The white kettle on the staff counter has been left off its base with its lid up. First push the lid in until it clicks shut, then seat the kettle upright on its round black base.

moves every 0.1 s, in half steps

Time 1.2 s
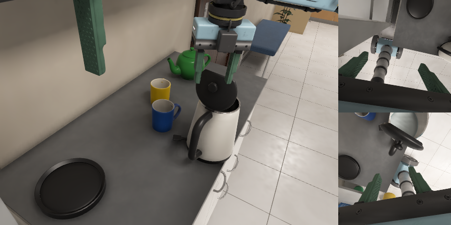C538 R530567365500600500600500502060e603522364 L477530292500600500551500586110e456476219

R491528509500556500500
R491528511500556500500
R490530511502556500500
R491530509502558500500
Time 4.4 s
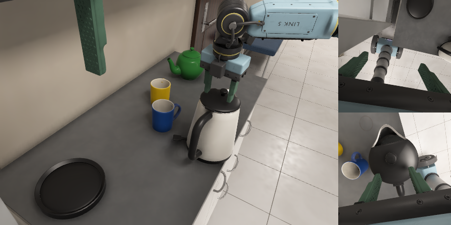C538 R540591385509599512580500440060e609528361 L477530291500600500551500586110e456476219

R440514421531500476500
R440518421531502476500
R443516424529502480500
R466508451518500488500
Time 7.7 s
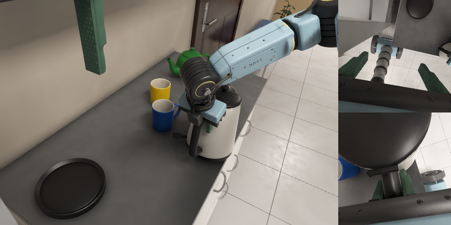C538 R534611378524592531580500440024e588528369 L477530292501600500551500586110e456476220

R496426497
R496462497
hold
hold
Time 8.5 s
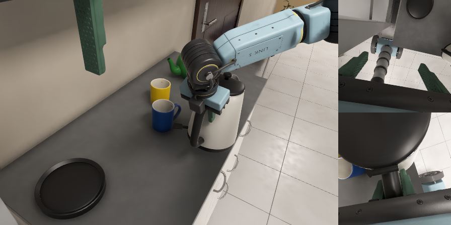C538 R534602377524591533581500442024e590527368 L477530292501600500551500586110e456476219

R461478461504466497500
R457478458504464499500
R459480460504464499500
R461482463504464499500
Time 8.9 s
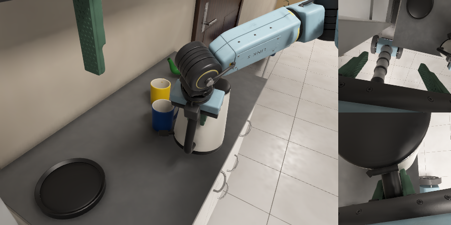C538 R525599369514591538594501465024e585526369 L476530292501600500551500586110e456476220

R460484465506464499500e469490506
R460486466506464499500e469488506
R460488465508464497500e467490504 Le500498500
R462490469508464497500e469494502 Le500500500
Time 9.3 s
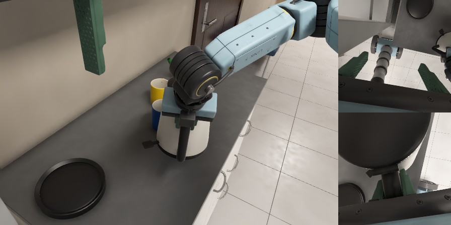C538 R517598362503591541600501491024e579525370 L476530292501600500551500586110e456476220

R462490471506464499500e471494502 Le500500500
R461490473506464501500e474492501 Le500500500
R461490473508466501500e474492501 Le500500500
R461492475508464499500e474494501 Le500500500
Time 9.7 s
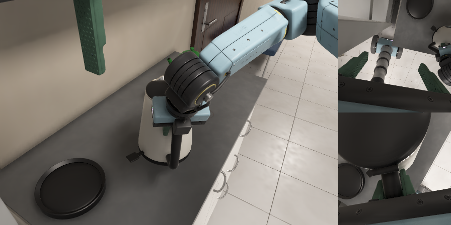C538 R508598356491591540598501519024e573524370 L476530292501600500551500586110e456476219

R461492477508464501500e478494499 Le500500502
R460490479508466501500e480492499 Le500500502
R458490480506464501500e478492499 Le500500500
R458490482506464501500e480492499 Le500500500
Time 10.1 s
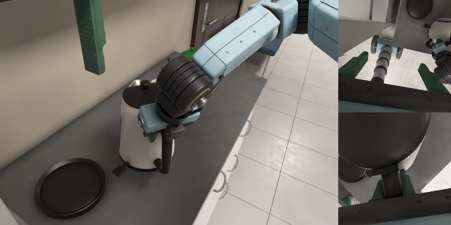C538 R500598352481591536589500545024e568523370 L476530292501600500551500586110e456476220

R456490482508464503500e482492500 Le500500500
R456490484508466503500e482492498 Le500500502
R455492486506464503500e484492498 Le500500500
R455492488506466503500e484492498 Le500500500
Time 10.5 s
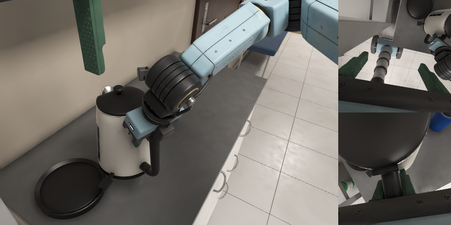C538 R490599348472591530573500568024e564522370 L476530292501600500551500586110e456476220

R453492488507466505500e482494498 Le500500500
R451492488507464505500e482494498 Le500500502
R451496489505464505500e482494498 Le500500502
R451500491505464505500e480494497
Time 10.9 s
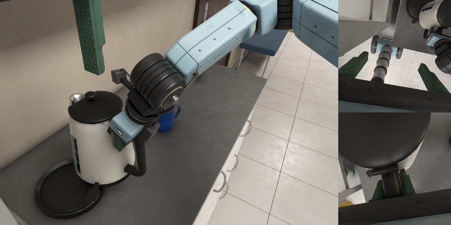C538 R480600346465591521552500585024e558521369 L476530292501600500551500586110e456476220

R448502493505466505500e478496497
R444502493505466507500e476496497
R444504493503466506500e473496494
R446508493503466506500e469504492
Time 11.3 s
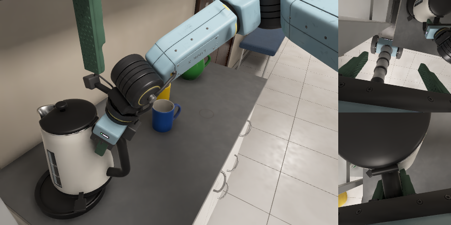C538 R468602344461591511527500596024e550521368 L476530292501600500551500586110e456476220

R460508495503474504500e480504495
R478496499e496500499
Re510496503
hold
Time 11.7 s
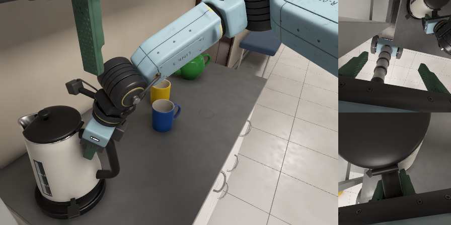C538 R463605344460591508516499599024e546522366 L476530292501600500551500586110e456476220

R502488498501500510500
R500490500500500512500
R500490500
hold
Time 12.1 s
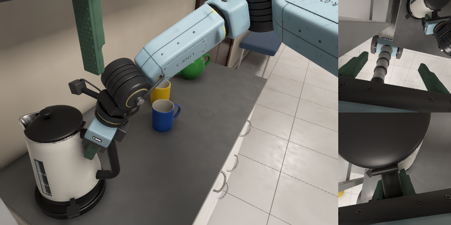C538 R463605344458590507516499599024e547522367 L476530292501600500551500586110e456476219

R498490498501500508500
R498492500
R496508497
R492524499501500504500
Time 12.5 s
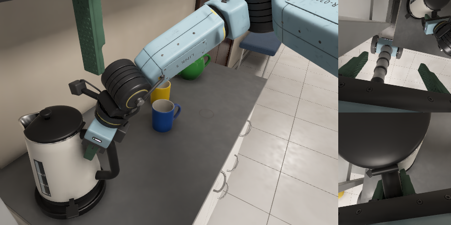C538 R462606344458590507516500599024e547523367 L476530292501600500551500586110e456476219

R494528497e477512493 Le500502500
R498518500501500504500e485506494
R500502498e494508497
Re502508500
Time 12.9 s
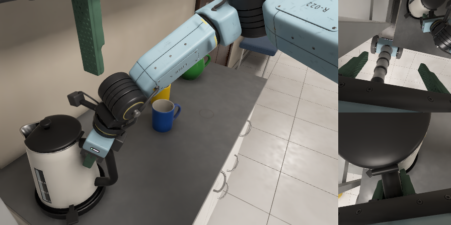C538 R461612343458591507516500599024e543524365 L476530292501600500551500586110e456477220

R502494500
hold
R500502500500500500516
hold
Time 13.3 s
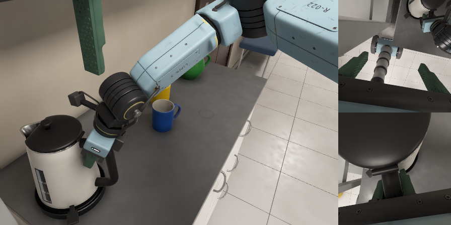C538 R461612343459591506516500599028e543524365 L476530292501600500551500586110e456476219

R502502500
hold
R506496501500500500520
R523464497
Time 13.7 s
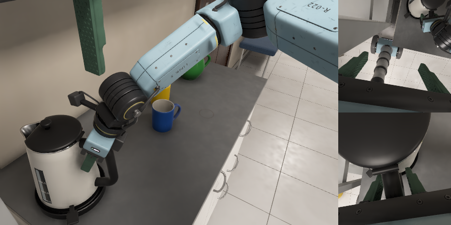C538 R462611343458591507516500599054e543524366 L476530292501600500551500586110e456476220

R543428492
R558414487
R567420483
R574432473
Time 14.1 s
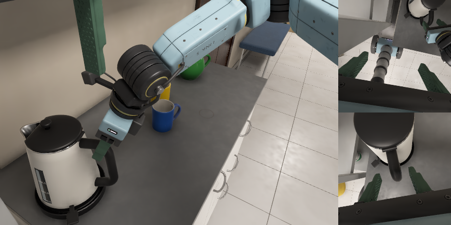C538 R473595341458590507516500599060e557517369 L477530292501600500551500586110e456476220

R581446464
R588456459
R584462459
R554478473
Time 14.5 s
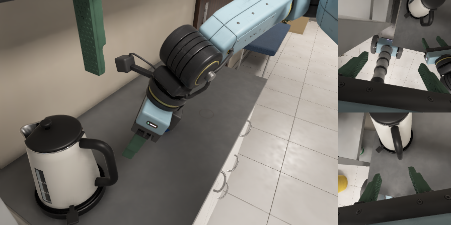C538 R490585333458590507516500599060e572515370 L477530292501600500551500586110e456476220

R519494490
hold
hold
hold
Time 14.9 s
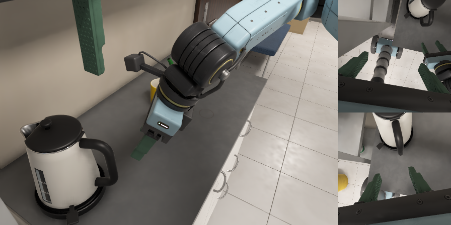C538 R492584332458591507516500599060e574515370 L476530292501600500551500586110e456476220

hold
R502500500
R502502500
hold
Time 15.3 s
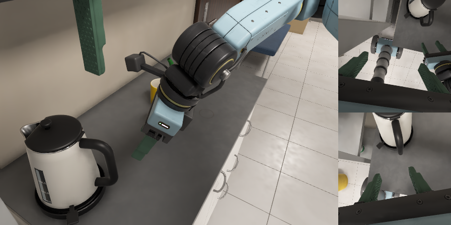C538 R493584332458591507516500599060e575516370 L476530292501600500551500586110e456476220

hold
hold
hold
hold
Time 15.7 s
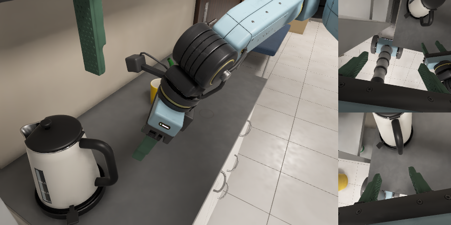C538 R493584332458591507516500599060e575516370 L476530292501600500551500586110e456476220

hold
hold
hold
hold
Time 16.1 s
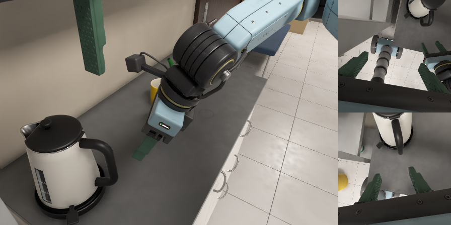C538 R493584332458591507516500599060e575516370 L477530292501600500551500586110e456476220

done
